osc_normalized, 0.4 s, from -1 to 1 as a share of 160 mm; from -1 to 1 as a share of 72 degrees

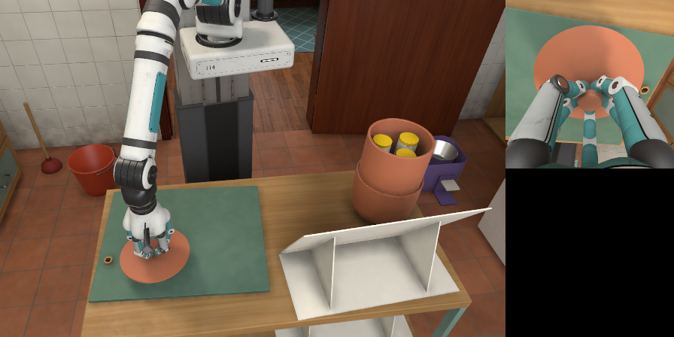R 599 -296 89, 0 0 -100, -84 -54 0, 15, tips 0 -15 145, 14 -4 145, 9 13 146, -10 13 146, -15 -4 146. Base. Camera 1265 -246 922, -71 21 -67, 28 96 1

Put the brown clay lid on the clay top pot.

[-0.015, 0.210, 0.167, -0.002, 0.000, 0.043, 0.60, 0.000, 0.000, 0.000, 0.000, 0.000, 0.000, 0.000, 0.000, 0.000, 0.000, 0.000, 0.000, 0.000, 0.000, 0.000, 0.000, 0.000, 0.000]
